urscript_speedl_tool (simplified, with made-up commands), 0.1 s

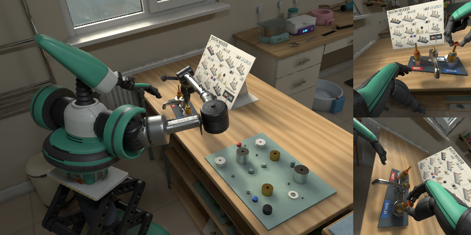R -26 800 1272, -1 100 0, 12 0 99, 15, tips 15 29 124, 24 59 126, 6 60 126, -10 43 56, -22 42 51. L -218 854 1362, 36 89 -29, -70 5 -72, 96, tips 15 12 123, 21 -106 124, 4 -106 125, -13 -107 122, -28 -104 102. Base. Camera 927, -6 58 81, 100 10 0

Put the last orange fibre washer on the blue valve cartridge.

right: speedl(in_tool([0.005, -0.002, 0.071, 0.00, 0.00, 0.00]), a=5)
right: rq_move(253)
right: set_thumb([0.000, 0.000, 0.000])
right: set_index([0.000, 0.000, 0.000])
right: set_middle([0.000, 0.000, 0.000])
right: set_ring([0.000, 0.000, 0.000])
right: set_little([0.000, 0.000, 0.000])
left: speedl(in_tool([0.000, 0.000, 0.000, 0.00, 0.00, 0.00]), a=5)
left: rq_move(0)
left: set_thumb([0.000, 0.000, 0.000])
left: set_index([0.000, 0.000, 0.000])
left: set_middle([0.000, 0.000, 0.000])
left: set_ring([0.000, 0.000, 0.000])
left: set_little([0.000, 0.000, 0.000])
set_base([0.000, 0.000, 0.00])
